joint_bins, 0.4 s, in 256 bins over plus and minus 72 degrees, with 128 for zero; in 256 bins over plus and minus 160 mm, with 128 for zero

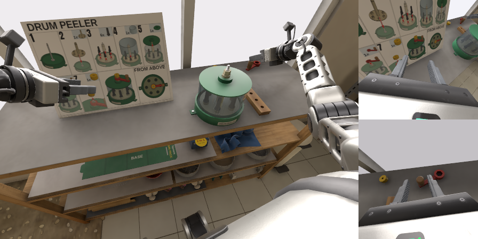R joints 36 47 10 53 -119 56 -38, 588 -612 78, 83 -2 -56, -3 -100 0, 46. L joints 71 50 -71 108 -106 43 8, 533 83 156, 52 -63 -57, -77 -64 0, 52. Torso joints 325. Base. Head -23 49. Camera 112 -30 415, 60 -25 -76, -39 -92 0

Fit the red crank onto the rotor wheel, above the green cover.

130 127 127 124 128 126 126 107 128 128 128 128 128 128 128 120 128 128 128 128 128 128
